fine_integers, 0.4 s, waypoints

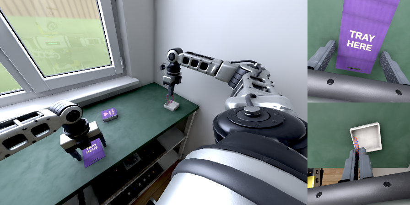R 373 -514 107, 1 0 -100, 6 -100 0, 5. L 438 -61 12, 0 0 -100, -19 -98 0, 84. Base. Camera 98 -65 420, 54 -60 -59, -74 -67 0
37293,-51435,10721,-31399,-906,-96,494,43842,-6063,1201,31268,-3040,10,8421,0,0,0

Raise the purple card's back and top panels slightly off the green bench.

36677,-51457,7473,-31397,-903,-77,0,43827,-6063,1101,31275,-3046,196,7100,-12,-1,0
